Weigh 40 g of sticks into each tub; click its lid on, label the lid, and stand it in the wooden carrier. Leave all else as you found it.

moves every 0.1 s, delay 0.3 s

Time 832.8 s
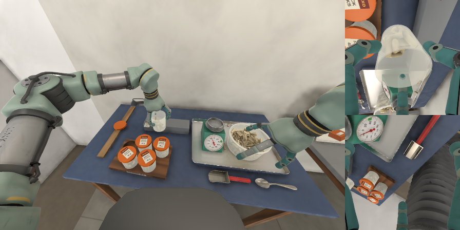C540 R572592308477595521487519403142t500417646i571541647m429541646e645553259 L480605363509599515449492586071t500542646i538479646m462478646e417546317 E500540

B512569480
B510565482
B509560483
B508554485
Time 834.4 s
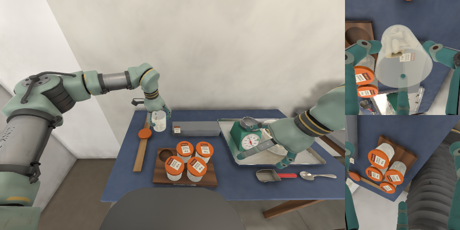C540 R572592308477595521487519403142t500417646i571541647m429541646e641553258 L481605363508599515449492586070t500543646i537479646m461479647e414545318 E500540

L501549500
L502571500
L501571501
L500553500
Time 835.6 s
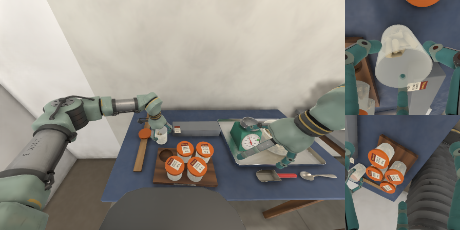C540 R572592308477595521487519403142t500417646i571541647m429541646e641553258 L482635363509599515449492586070t500543646i538479646m462478647e416564320 E500540

hold
hold
hold
L500498499
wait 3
L499499499t500496500i495503499m506504499
Lt500499500i498501500m502501500
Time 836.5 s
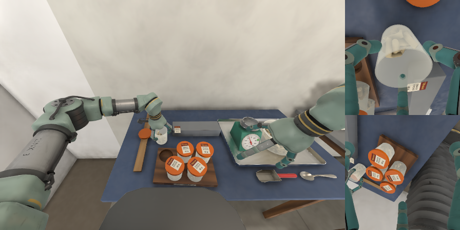C540 R572592308477595521487518403142t500417646i571541647m429541646e641553258 L482635363509599515449492586070t500543646i538479646m462478647e416564320 E500540

Lt500501500i501500500m499500500
Lt500502500i502499500m498499500
Lt500503500i503498500m497498500
Lt500504500i504498500m496498500
Lt500511500i509494500m491494500
hold
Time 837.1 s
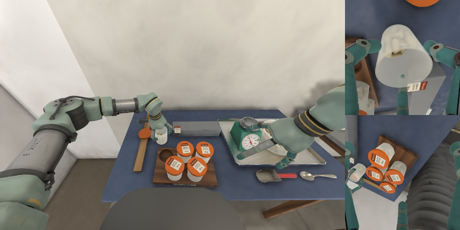C540 R572592308477595521487518403142t500417646i571541647m429541646e641553258 L482635363509599515449492586074t500545646i539478646m460478647e416564320 E500540

hold
Lt500503500
L499496499
L499483499
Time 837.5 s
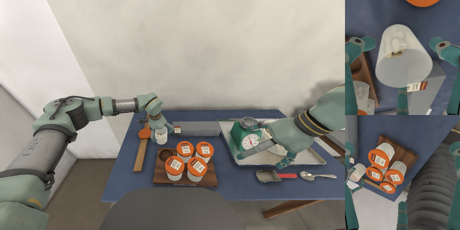C540 R572592308477595521487518403142t500417646i571541647m429541646e641553258 L482635363509599515449492586093t500555646i547473647m452473647e416564320 E500540

L498466499
L495448501
L487440503500499500500
L470455510496493502500
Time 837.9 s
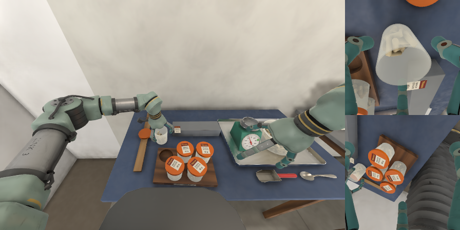C540 R572592308477595521487518403142t500417646i571541647m429541646e641553258 L482632363508599515449492586096t500556647i548472646m451472647e416563320 E500540

L453478517491485504500
L441506522487479505500
L441523523487479505500
L453536517491485503500
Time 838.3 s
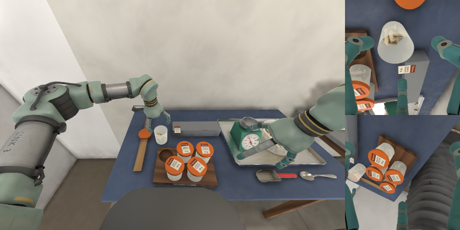C540 R572592308477595521487519403142t500417646i571541647m429541646e641553258 L476615365507599513446493584096t500556647i548472646m451472647e413552319 E500540

L468542510496492502500
L484542504
L493537501
L498524499
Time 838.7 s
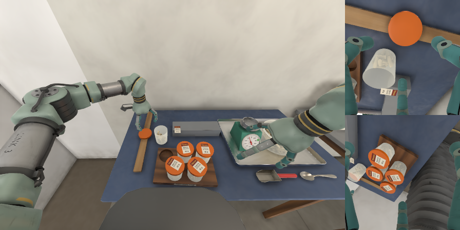C540 R572592308477595521487518403142t500417646i571541647m429541646e642553258 L458623372501600500429501571096t500556647i548472646m451472647e412554318 E500540

L499511499
hold
hold
hold
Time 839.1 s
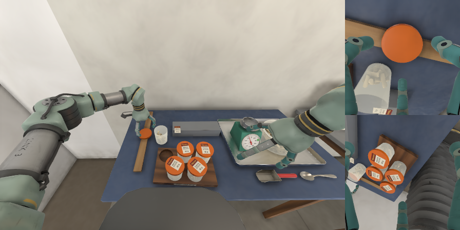C540 R572592308477595521487519403142t500417646i571541647m429541646e642553257 L455635373500600500428500570096t500556647i548472646m451472647e412562318 E500540

L500510498
L500521498
L500529497
L500527498
L500517498
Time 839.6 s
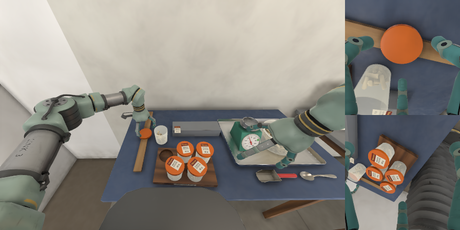C540 R572592308477595521487519403142t500417646i571541647m429541646e642553258 L455637373500600500428500570096t500556647i548472646m451472647e412563318 E500540

hold
L499501499
hold
hold
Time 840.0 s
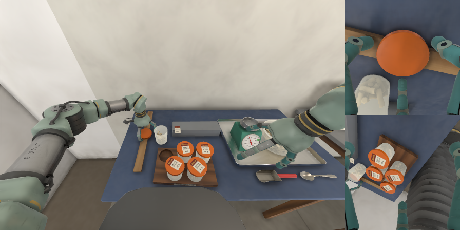C540 R572592308477595521487518403142t500417646i571541647m429541646e642553257 L455646373500600500428500570096t500556647i548472646m451472647e413569318 E500540

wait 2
Lt500491500i492504500m507504500
Lt500487500i489506500m510506500
Lm510506500
Lt500491500i491505500m510506500
Lt500495499i492505499m508504499
